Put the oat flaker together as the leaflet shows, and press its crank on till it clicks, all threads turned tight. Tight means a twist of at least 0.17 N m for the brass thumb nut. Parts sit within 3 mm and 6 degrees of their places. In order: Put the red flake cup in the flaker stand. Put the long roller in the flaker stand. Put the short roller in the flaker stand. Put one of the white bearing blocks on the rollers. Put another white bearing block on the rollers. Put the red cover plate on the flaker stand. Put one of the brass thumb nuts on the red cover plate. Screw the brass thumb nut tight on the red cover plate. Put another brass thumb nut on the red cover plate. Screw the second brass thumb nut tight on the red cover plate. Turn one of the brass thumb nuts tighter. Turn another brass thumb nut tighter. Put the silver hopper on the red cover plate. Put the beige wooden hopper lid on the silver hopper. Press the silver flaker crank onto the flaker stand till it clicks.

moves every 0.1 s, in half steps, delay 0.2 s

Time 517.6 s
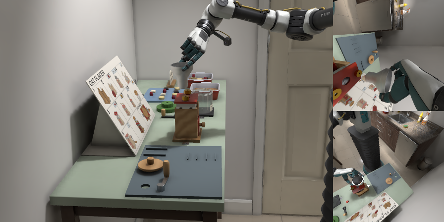C519 R515584622430570491512500401047t515508625i515595627m506545563r490543556l478541551e622551638

R506508505
R503498497
hold
hold
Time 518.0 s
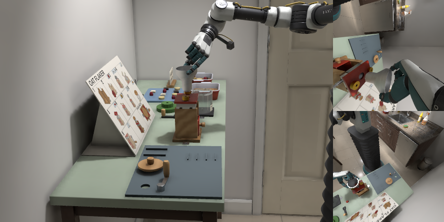C519 R517589626430570491512500401047t515508625i515595627m506545563r490543556l478541551e623550639

R503512500497500503500
R502528501496500505500
R500534503496500505500
R500526500497500503500t501516499
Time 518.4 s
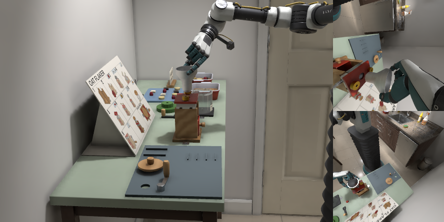C519 R517591627429570490513499401047t515508625i515595627m506545563r490543556l478541551e623551639

R501518498
R503514497
R503506497
hold
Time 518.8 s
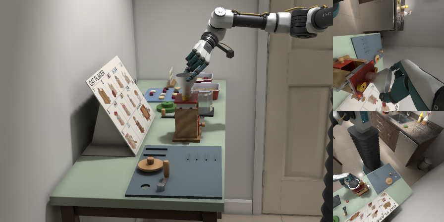C519 R517596627428568489513498401047t515508625i515595627m506545563r490543556l478541551e623554638

hold
hold
R503498497
R504498495t502512499i500490501
Rt501504500i500497501
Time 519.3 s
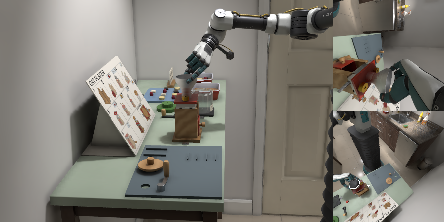C519 R517597627428568489513498401047t514508625i515595627m506545563r490543556l478541551e623555638

Rt500499500i500501500
R503498497t500497500i500503499
Rt500496500i500503499
hold
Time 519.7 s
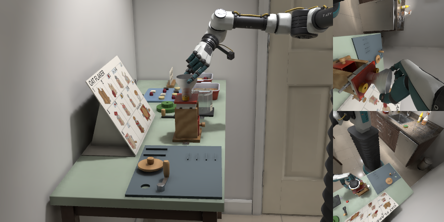C519 R517597627428568489513498401051t514505624i515597626m506545563r490543556l478541551e623554638

Ri501504499
Ri501504499
hold
Rt501493500m500499503r500499502l500499501
Rt501492500i500501500m500498507r500498504l500499503
Ri499500500m500498507r500497504l501497504
Rm500500507r500499505l501499505
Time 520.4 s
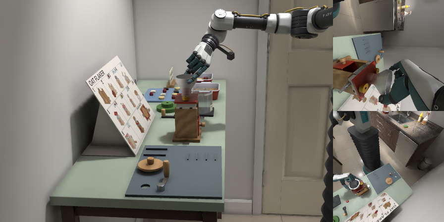C519 R517597627428568489513498401056t514501625i516599626m506545563r490543557l478541551e623554638

Rm500500505r500500504
Rr500500504l500500502
Rr500500502l500500502
Rr500500502
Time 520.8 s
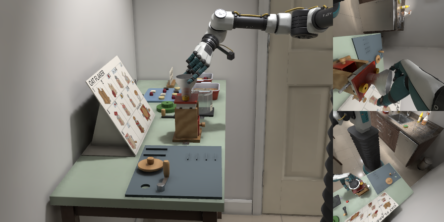C519 R517597627428568489513498401062t515495624i515599626m506543572r490541563l479539557e623554638

Rl500500502
R503482497m500500501
R504458498
R507430495
R514408491
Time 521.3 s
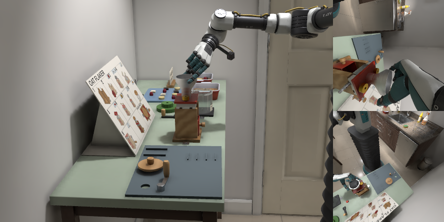C519 R517595627428568489513498401061t515495624i515599626m506543574r490541566l478539559e624552639

R506416466500502500500t500512500i500492500
R486446432500504500500
R465484403500506500500t500510500i500492499
R453506393500508500500t500510500i500492499
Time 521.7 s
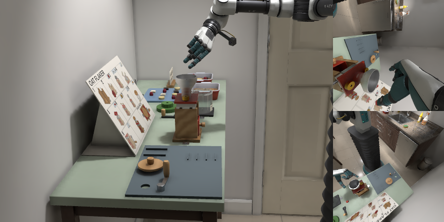C519 R518581623428568490512498401052t515501625i515593626m506543575r490541566l478539560e625539641

R452522394501508498500t500511500i500491500
R454532398501508498500t500510500i500489500
R457540401503508500500t500509500i500488500
R458548402502508501500t500500499i500498500
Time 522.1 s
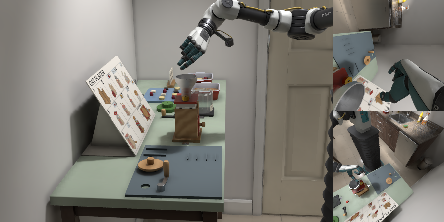C519 R511582606428569493508498400036t515513625i515584626m506543575r490541566l478539560e620558635

R461554405500508500500t501507499i501493499m500500498r500500499l501500499
R466562409501506498500t500503500i500496500m500501500r500499500l501500500
R466566414501506498500
R466570417503506500500t500504499i500494499m500501500
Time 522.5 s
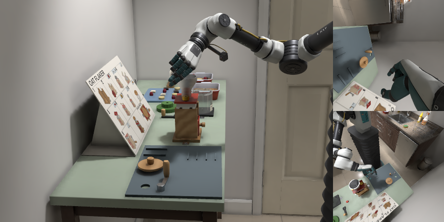C519 R502591587428569497503498400025t515519624i515575625m506543574r490541566l479539559e608582616

R468574419503506500500t501500500i500499500m500500501
R471576421501506498500t500499500i500501500
R473576428500506500500
R476578434
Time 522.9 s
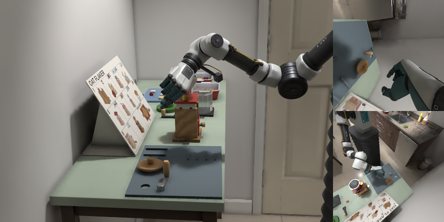C519 R495606571429570501499500400017t515524624i515569625m506544574r490540566l479539559e602596593

R479572445502504501500
R484558457m500500499
R491536474
R498514487500502500500
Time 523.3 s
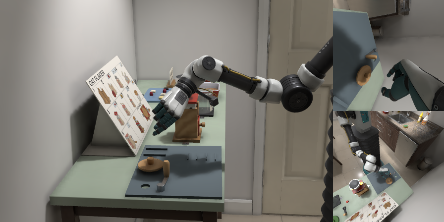C519 R489621558429571503496500400020t515522624i515571625m506544575r490540566l479539559e599601576

hold
hold
hold
hold
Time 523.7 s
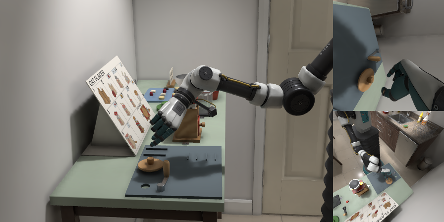C519 R488627555429571504494500400020t515522624i515571625m506544574r490540566l479539559e599601572

hold
R500496500
hold
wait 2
R497520500
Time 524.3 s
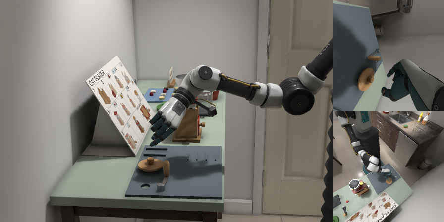C519 R488627555429571504494500400020t515522624i515571625m506544574r490540566l479539559e599601572

R492546501
R487560499
R490558499
R496550499
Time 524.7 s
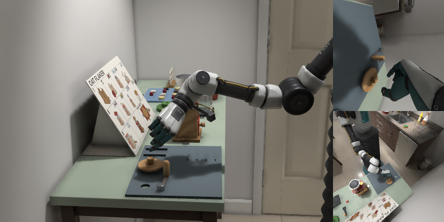C519 R486633555429571504494500400020t515522624i515571625m506544574r490540566l479539559e598601572

R501538498
R503518497
hold
hold
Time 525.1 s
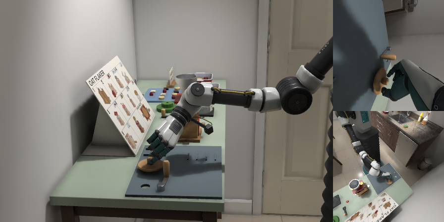C519 R485642556429571504494500400020t515522624i515571625m506544574r490540566l479539559e597600571

Rt500505500i500495500
hold
Ri500495500
Rt500504500i500495500
Ri500495500
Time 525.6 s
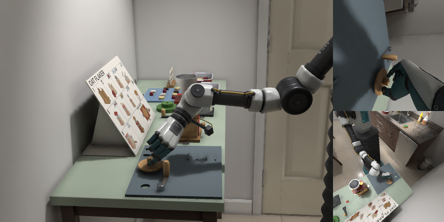C519 R485643555429571504494500400015t515526624i515568625m506544574r490540566l479539559e597600570

Rt500504500i500495500
Rt500501500i500499500
Rt500505499i501494498r500501500
Rt501511497i502488496m500500497r500500498l500500498
